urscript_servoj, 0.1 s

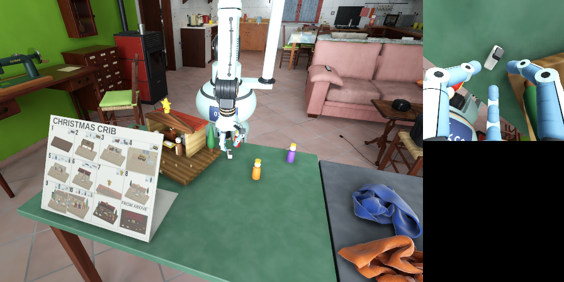R joints -5 35 131 11 16 74, 326 42 60, -10 5 -99, 18 -98 -7, 43, tips 0 -29 146, 25 15 146, -26 14 147. Torso joints 311. Base. Camera 1088 76 559, -84 -11 -54, -14 99 0
servoj([-0.0805, 0.6037, 2.2803, 0.1868, 0.2727, 1.2841])
rq_move(178)
set_thumb([0.000, -0.029, 0.146])
set_index([0.025, 0.015, 0.146])
set_middle([-0.026, 0.014, 0.147])
set_torso([0.311])
set_base([0.000, 0.000, 0.0000])

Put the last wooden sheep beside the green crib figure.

servoj([-0.0825, 0.6695, 2.2570, 0.2143, 0.2316, 1.2487])
set_middle([-0.025, 0.015, 0.146])
set_base([0.000, 0.000, -0.0002])
